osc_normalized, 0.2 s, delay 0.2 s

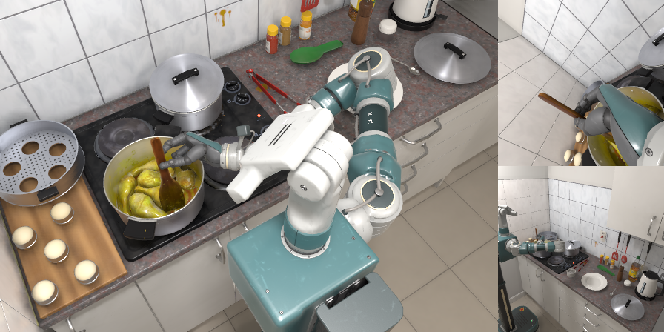R 435 103 245, 0 100 -3, 100 0 0, 2, tips 14 37 124, 23 54 124, 9 54 124, -10 43 56, -22 42 51. Base. Camera -182 248 1084, 49 -30 -82, -52 -85 -1

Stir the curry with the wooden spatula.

[0.047, -0.097, -0.001, 0.000, 0.000, 0.000, 1.00, 0.000, 0.000, 0.000, 0.000, 0.000, 0.000, 0.000, 0.000, 0.000, 0.000, 0.000, 0.000, 0.000, 0.000, 0.000, 0.000, 0.000, 0.000]
